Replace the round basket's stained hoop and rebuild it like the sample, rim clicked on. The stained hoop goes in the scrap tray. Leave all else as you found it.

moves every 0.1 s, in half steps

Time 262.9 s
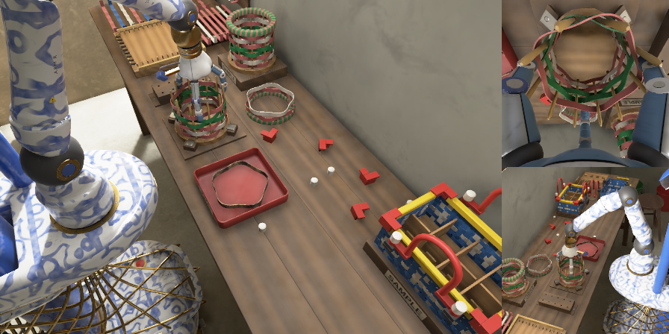C551 R458662444506600506501494600135t500421647i573545644m446531647e413554386

R501516501490500507500i441463501
R503520500488500508500i442463501
R501518499490498509500
hold
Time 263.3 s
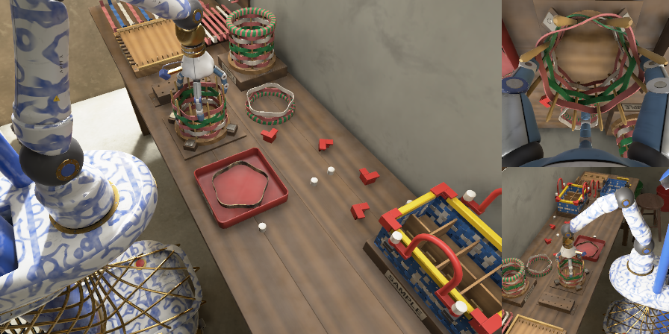C551 R458664444502600500501500600135t500422647i574545643m447532647e416556390

Rt500548501i442463502m553469484
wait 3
R500508500
R500506500t500536503i456471507m542477492
Rt500512503i485491506m515492501
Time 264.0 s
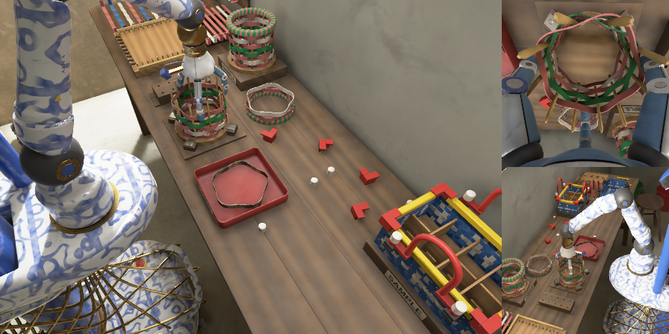C551 R458664444501600499500501600135t500423647i574546643m446531647e416556390

Rt500499500i501500500m500500501
Rt500499500i501501499m499501500
R500502500t500499500i501501499m499501500
R500486500t500499501i501500499m499501500
